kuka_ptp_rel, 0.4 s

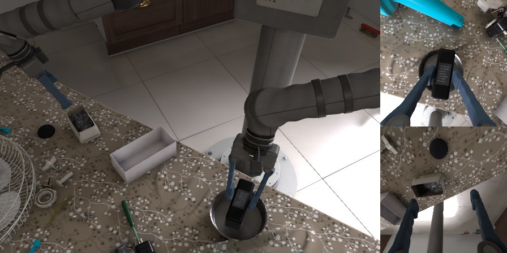R joints 95 14 114 59 32 107 -67, 482 -587 140, -21 22 -95, -58 -82 -6, 124. L joints 94 19 -111 92 -132 77 -121, 615 40 126, 37 -1 -93, -1 -100 0, 41. Camera 1029 70 871, -60 -24 -77, -37 93 0

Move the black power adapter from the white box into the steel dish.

L: PTP_REL {A1 -0.80, A2 -0.01, A3 -0.30, A4 -0.46, A5 -0.39, A6 -0.63, A7 0.57}
L: GRIP(31.2)
